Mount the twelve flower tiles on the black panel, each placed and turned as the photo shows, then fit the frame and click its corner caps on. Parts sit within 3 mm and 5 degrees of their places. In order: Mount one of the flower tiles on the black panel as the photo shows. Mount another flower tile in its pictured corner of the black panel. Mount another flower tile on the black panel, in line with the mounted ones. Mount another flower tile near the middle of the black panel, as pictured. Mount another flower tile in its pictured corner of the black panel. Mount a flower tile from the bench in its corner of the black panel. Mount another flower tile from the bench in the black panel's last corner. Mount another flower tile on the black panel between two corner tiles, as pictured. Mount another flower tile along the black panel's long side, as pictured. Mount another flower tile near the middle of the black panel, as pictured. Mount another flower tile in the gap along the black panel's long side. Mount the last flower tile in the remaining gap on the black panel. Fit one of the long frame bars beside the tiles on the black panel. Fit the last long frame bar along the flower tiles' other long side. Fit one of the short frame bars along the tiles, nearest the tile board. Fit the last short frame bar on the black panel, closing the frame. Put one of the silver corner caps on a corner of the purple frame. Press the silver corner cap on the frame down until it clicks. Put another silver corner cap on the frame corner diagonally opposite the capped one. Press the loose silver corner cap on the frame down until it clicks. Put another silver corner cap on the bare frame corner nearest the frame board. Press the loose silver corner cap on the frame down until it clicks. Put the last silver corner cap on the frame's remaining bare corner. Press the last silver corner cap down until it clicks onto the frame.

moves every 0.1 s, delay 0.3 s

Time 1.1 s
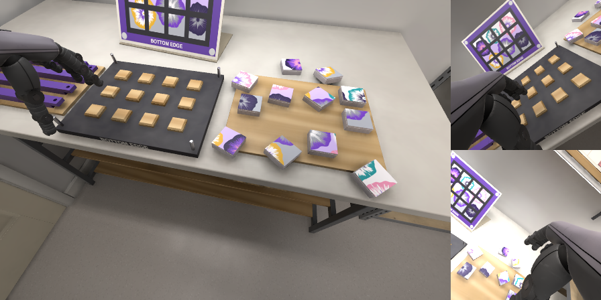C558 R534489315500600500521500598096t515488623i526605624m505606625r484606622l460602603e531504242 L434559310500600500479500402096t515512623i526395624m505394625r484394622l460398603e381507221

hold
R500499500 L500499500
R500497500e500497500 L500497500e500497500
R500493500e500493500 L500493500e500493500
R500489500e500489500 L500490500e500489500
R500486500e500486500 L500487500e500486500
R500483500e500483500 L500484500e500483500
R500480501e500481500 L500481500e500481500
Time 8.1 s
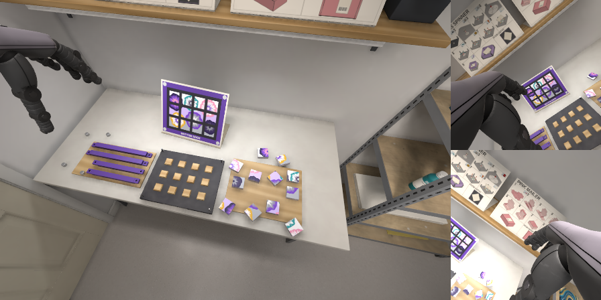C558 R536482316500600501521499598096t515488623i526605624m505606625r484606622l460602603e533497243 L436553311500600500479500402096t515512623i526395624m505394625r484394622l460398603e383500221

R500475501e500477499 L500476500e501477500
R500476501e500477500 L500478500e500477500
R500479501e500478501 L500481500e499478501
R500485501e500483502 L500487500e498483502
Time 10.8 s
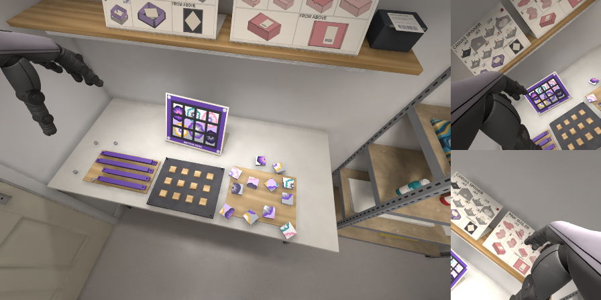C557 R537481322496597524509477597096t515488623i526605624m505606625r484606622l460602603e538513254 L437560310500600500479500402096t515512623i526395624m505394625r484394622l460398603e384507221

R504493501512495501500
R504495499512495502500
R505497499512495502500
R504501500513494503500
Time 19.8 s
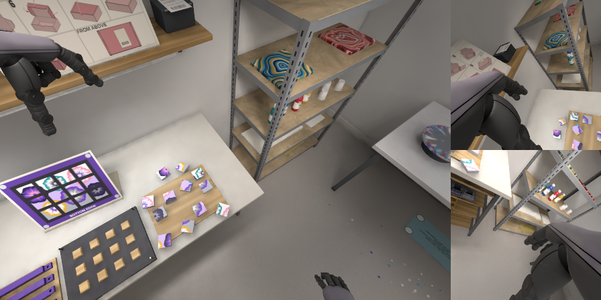C557 R581693231516599497503503600096t515488623i526605624m505606625r484606622l460602603e557628131 L436556312500600500479500402096t515512623i526395624m505394625r489460566l473463560e383504222

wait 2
L502501500499500498500
L506504500498499495500
L510508500497499491500
L515510499496498486500
L519512498494497481500
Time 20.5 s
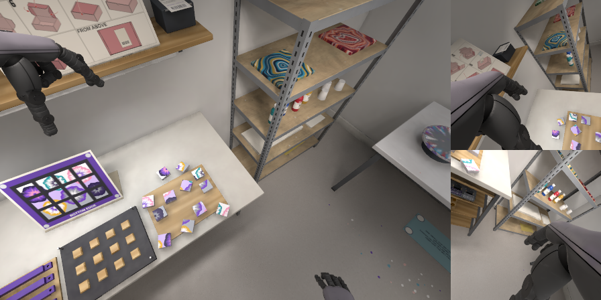C557 R581693231516599497503503600096t515488623i526605624m505606625r484606622l460602603e556628131 L437557312503600499480499402096t515512623i526395624m505394625r489460566l473463560e382505223

L522512497491496477500
L526512496489496473500
L528510496487494470500
L529507496484492466500
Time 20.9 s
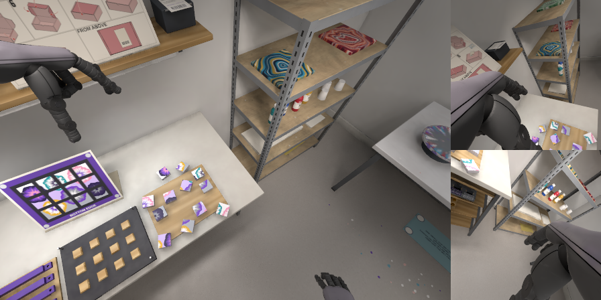C557 R581693231516599497503503600096t515488623i526605624m505606625r484606622l460602603e556628131 L445562311529595490483495402096t515512623i526395624m505394625r489460566l473463560e376512228

L527504497481491464500
L524500498477490462500
L520497499474489461500
L515495502471488460500
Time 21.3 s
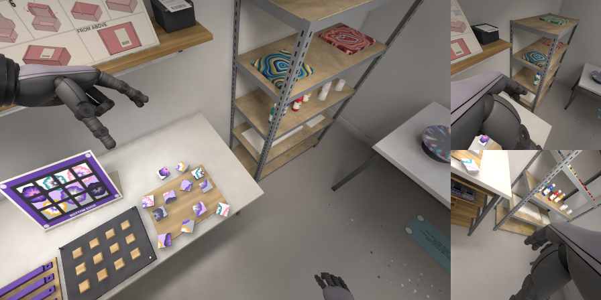C557 R581693231516599497503503600096t515488623i526605624m505606625r484606622l460602603e556628131 L459564309571566477488479403096t515512623i526395624m505394625r489460566l473463560e366528236

L509495505468487459500
L502496509465488459500
L495499512463488459500
L490503515460489459500
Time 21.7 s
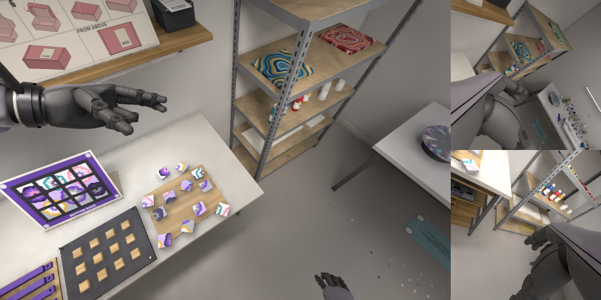C557 R581693231516599497503503600096t515488623i526605624m505606625r484606622l460602603e556628131 L467559309597504477482448416096t515512623i526395624m505394625r489460566l473463560e359553242

L486509516459490459500
L482517517458492461500
L480524517458493463500
L478533518457493463500
